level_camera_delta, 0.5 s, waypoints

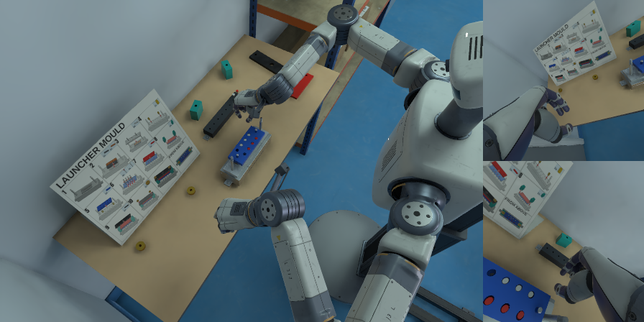R 7 925 735, -3 100 1, -85 -3 53, 9, tips 15 30 124, 15 63 125, 6 43 74, -10 40 66, -21 39 60. L -15 801 298, 1 100 0, 96 -1 -29, 23, tips 14 -28 125, 24 -65 125, 6 -66 126, -10 -40 66, -22 -39 60. Base. Camera 1045, 0 86 51, 100 0 0

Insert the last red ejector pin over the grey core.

R475528683499500496499t500500500i500500500m500500500r500500500l500500500 L500501500500500500501t500501499i500500500m500500499r500500500l500500499
